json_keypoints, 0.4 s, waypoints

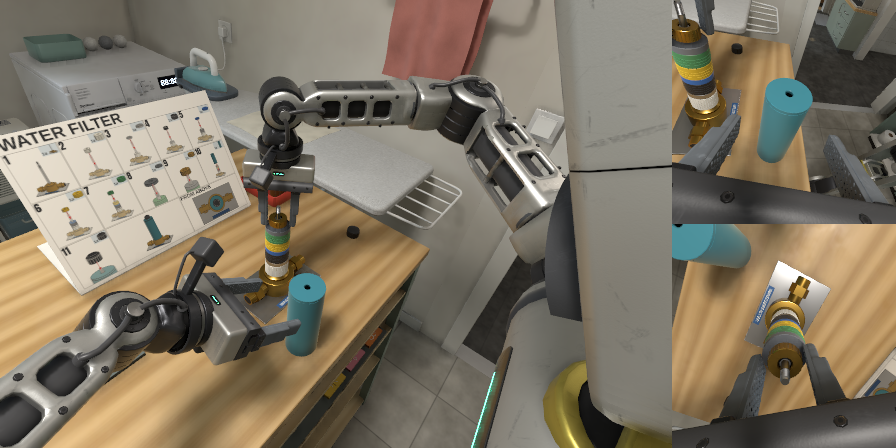R 489 -208 184, 0 0 -100, 82 58 0, 39. L 381 -66 162, -21 -84 -50, -97 23 0, 84. Base. Camera 171 179 584, 36 -69 -63, -83 -54 13
{"right": {"points": [489.7, -207.9, 303.8, 465.0, -225.4, 184.0, 513.5, -191.1, 183.7]}, "left": {"points": [406.2, 34.9, 221.8, 330.9, -54.2, 162.6, 432.1, -78.6, 162.1]}, "base": [0.0, 0.0, 0.000]}

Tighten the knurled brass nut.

{"right": {"points": [491.1, -208.0, 304.0, 490.4, -237.7, 184.0, 489.9, -178.3, 184.0]}, "left": {"points": [404.5, 36.2, 221.2, 330.5, -54.4, 162.6, 432.0, -77.4, 162.4]}, "base": [-0.2, -0.1, 0.000]}
